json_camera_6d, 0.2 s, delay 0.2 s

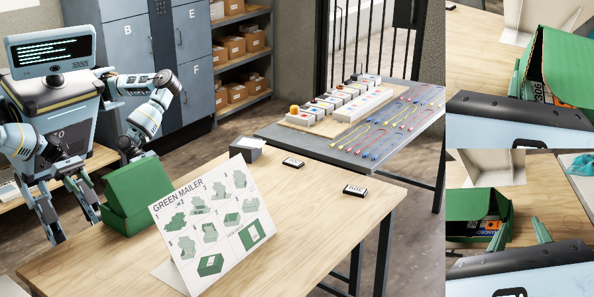R -487 137 1736, 67 70 -27, -58 26 -77, 50. L -240 112 1891, 68 60 -41, -69 35 -63, 2. Base. Camera 1021, -5 -90 -44
{"right": {"position": [-0.487, 0.137, 1.736], "rotation": [0.469, -0.669, -0.576, -0.580, 0.258, -0.772], "gripper": 0.050}, "left": {"position": [-0.240, 0.112, 1.891], "rotation": [0.237, -0.718, -0.654, -0.689, 0.350, -0.634], "gripper": 0.002}, "base": [0.000, 0.000, 0.000]}

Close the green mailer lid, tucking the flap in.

{"right": {"position": [-0.461, 0.097, 1.715], "rotation": [0.816, -0.520, -0.253, -0.219, 0.127, -0.968], "gripper": 0.057}, "left": {"position": [-0.239, 0.113, 1.891], "rotation": [0.237, -0.716, -0.657, -0.686, 0.355, -0.635], "gripper": 0.000}, "base": [0.000, 0.000, 0.000]}
